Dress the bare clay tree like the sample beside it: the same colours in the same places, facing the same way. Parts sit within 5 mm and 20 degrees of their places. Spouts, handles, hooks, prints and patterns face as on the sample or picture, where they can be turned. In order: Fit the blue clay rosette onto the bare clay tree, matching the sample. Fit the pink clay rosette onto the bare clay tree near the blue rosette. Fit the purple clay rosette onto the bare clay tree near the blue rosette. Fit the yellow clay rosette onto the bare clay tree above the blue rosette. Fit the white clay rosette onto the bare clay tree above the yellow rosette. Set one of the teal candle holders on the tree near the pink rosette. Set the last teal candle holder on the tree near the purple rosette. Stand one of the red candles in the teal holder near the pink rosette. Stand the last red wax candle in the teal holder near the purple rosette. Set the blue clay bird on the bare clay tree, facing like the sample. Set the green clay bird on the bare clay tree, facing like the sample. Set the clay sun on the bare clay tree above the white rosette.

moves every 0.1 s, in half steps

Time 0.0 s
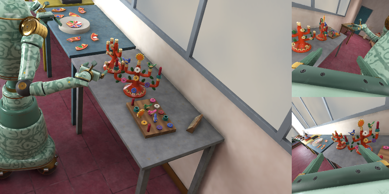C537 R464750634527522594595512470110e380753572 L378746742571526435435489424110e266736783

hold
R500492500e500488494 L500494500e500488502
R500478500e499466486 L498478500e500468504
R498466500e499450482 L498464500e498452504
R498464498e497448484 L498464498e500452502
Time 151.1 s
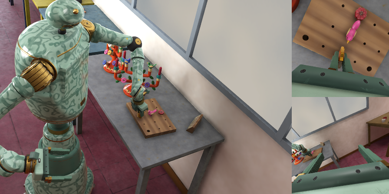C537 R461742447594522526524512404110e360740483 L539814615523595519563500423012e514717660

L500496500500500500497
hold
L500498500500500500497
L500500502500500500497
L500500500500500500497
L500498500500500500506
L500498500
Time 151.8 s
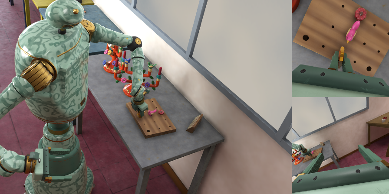C537 R461742447594522526524512404110e360740483 L539813615523595519563500423012e514717660

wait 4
L498500500
hold
hold
hold
L500470500
L498440502
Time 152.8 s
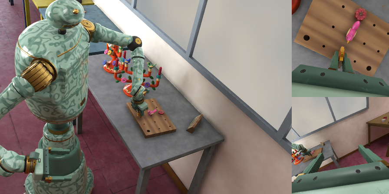C537 R461742447594522526524512404110e360740483 L539811615524595519563500422012e514715661

L493420512500492500500
L487410527502482502500
L482410543502478502500
L477414555500478502500
L473418563500478502500
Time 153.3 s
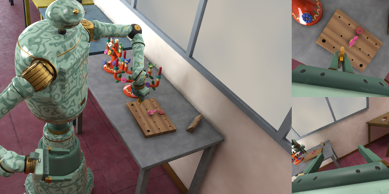C537 R461742447594522526524512404110e360740483 L535788624520595522574500432012e511701674

L471424569502478502500
L470428574502478502500
L470432576500478502500
L468434578500478502500
L468436580502478502500
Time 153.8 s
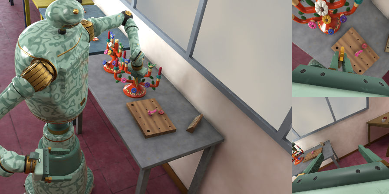C537 R461742447594522526524512404110e360740483 L526768643515596525585500448012e495692694

L468440584502478502500
L468444586502478502500
L468446586502478502500
L468450588502478502500
L468454590502478500500
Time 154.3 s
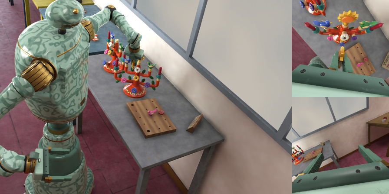C537 R461742447594522526524512404110e360740483 L517753666509596527594501466012e469695709

L468454592502478500500e407536525
L469458594502478502500e419538514
L469462596502476502500
L469466596502476502500
L469468598502476502500e432494505
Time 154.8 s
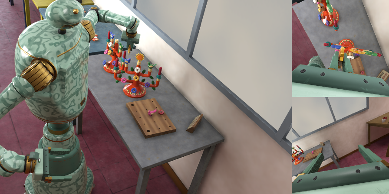C537 R461742447594522526524512404110e360740483 L508742691503596529599501487012e446703713

L467472600502476500500e438482501
L469476602502478500500e444482499
L469482604502476500500e450482498
L469486604502476500500
L471492604502476500500
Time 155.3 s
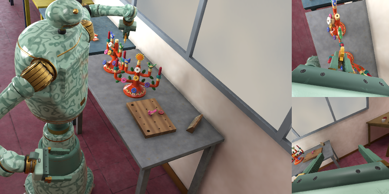C537 R461742447594522526524512404110e360740483 L499736719496596529600501509012e431700712

L473498603502476500500
L473506603504474500500e494522496
L473516601504474500500e498530496
L473532595502474500500e504534496
L476544587502472498500
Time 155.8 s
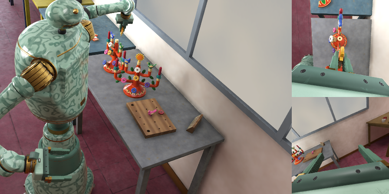C537 R461742447594522526524512404110e360740483 L491740746490596527595501532012e430706711

L483554563504476498500
L490556537504482500500
L495536516502488500500
hold
hold
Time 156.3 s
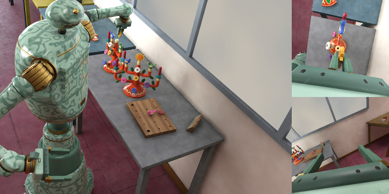C537 R461742447594522526524512404110e360740483 L489750755487595527589500545012e431710711

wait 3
L500500502
hold
L502500500
hold
hold
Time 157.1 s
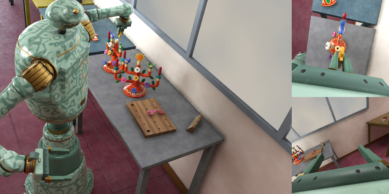C537 R461742447594522526524512404110e360740483 L489750755486595527589500545012e432710711

L488504507
L479508513e488516495
L481512513
L486514509502500500500
L494514504
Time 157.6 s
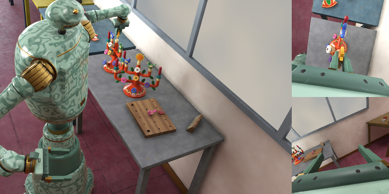C537 R461742447594522526524512404110e360740483 L485753758487595527589500545012e429713710

L498512500
L500514500
L500518500
L500520500
L500518500
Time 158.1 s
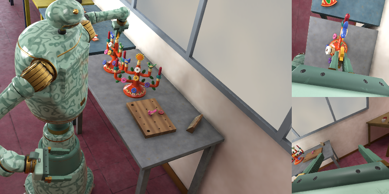C537 R461742447594522526524512404110e360740483 L485758758487595528589499545012e429714709

L500510500
hold
hold
L500502500500500500524
L500500500
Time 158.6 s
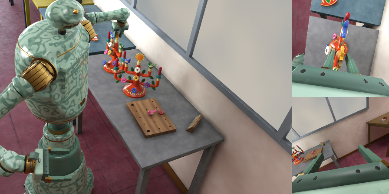C537 R461742447594522526524512404110e360740483 L485759758486595528589499545036e429714709

hold
hold
hold
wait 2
L502470496e504496502
L505440490e504480506
